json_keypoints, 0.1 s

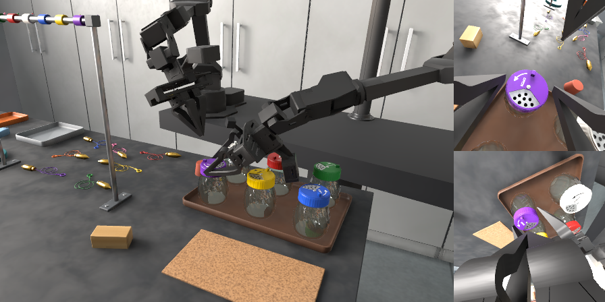R 500 -134 150, -4 50 -86, -100 1 6, 0. L 499 -101 84, 32 -70 -64, -91 -41 0, 66. Camera 971 263 363, -75 -53 -39, -58 81 2
{"right": {"points": [505.4, -194.5, 253.4, 510.5, -134.6, 149.1, 490.5, -134.3, 150.2]}, "left": {"points": [460.7, -17.3, 161.4, 459.7, -118.7, 84.2, 537.8, -83.2, 84.2]}}

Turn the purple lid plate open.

{"right": {"points": [495.3, -201.5, 254.2, 510.7, -142.3, 148.8, 468.5, -141.6, 151.5]}, "left": {"points": [458.9, -14.9, 189.2, 458.4, -116.7, 112.7, 536.4, -81.1, 112.8]}}
